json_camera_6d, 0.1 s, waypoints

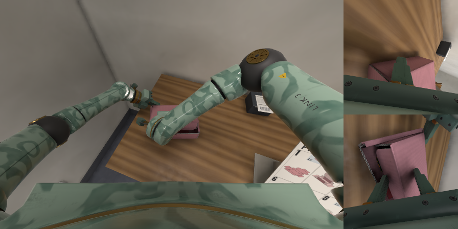R -31 38 599, 0 -4 100, -1 -100 -4, 55. L -79 -54 719, 72 23 66, 69 -40 -61, 0. Base. Head 0 57. Camera 1439, 0 -54 -84
{"right": {"position": [-0.031, 0.038, 0.599], "rotation": [-1.000, 0.009, -0.002, -0.009, -0.999, -0.043], "gripper": 0.055}, "left": {"position": [-0.079, -0.054, 0.719], "rotation": [-0.118, -0.888, 0.445, 0.687, -0.396, -0.609], "gripper": 0.000}, "base": [0.000, 0.000, 0.000], "head": [0.002, 1.000]}

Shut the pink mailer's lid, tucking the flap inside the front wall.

{"right": {"position": [-0.029, 0.046, 0.597], "rotation": [-1.000, 0.016, -0.006, -0.017, -0.974, 0.224], "gripper": 0.054}, "left": {"position": [-0.079, -0.054, 0.719], "rotation": [-0.110, -0.889, 0.445, 0.687, -0.391, -0.612], "gripper": 0.000}, "base": [0.000, 0.000, -0.001], "head": [0.004, 1.000]}
